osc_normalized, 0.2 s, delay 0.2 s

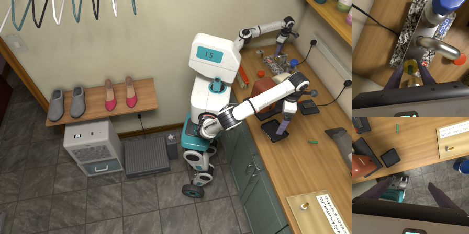R 386 -211 347, 0 0 -100, 0 -100 0, 128. L 462 629 91, 0 0 -100, -43 -90 0, 50. Base. Camera 104 -977 1310, -17 57 -80, 97 23 -5

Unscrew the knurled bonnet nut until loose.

[0.000, 0.000, 0.000, 0.000, 0.000, 0.000, -1.00, 0.002, 0.001, 0.002, 0.003, 0.004, 0.244, 0.37, 0.000, 0.000, 0.000]
